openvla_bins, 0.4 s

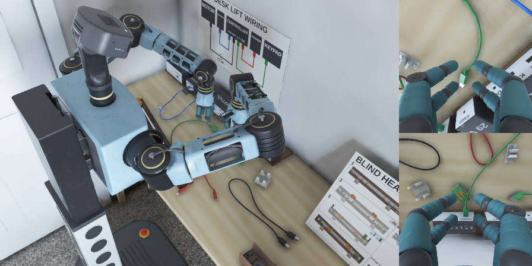R 133 -2 1376, 0 69 72, -60 -58 55, 23, tips 19 -20 131, 19 20 131, -19 20 131, -19 -20 131. L 25 -70 1550, 1 69 72, 25 -70 67, 21, tips 19 20 131, 19 -18 130, -19 -18 130, -19 18 130. Base. Camera 1142, 0 -69 -72

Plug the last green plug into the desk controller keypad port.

128 128 128 128 128 128 53 128 128 128 128 128 128 128 128 128 128 128 128 131 128 125 128 123 122 55 128 128 128 128 128 128 128 128 128 128 128 128 128 128 128
